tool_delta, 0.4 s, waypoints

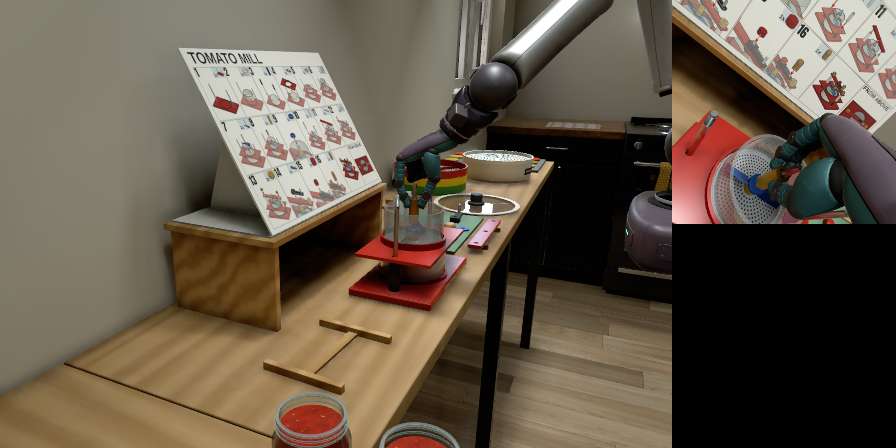R 144 240 950, -3 100 3, -89 -4 45, 9, tips 16 34 124, 24 58 126, 7 57 125, -10 43 56, -22 41 51. Base. Camera 395, 0 29 96, 100 0 0

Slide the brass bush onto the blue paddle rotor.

R500499509500500500491t502513496i499491496m500495498r500500500l501500501 B500500500
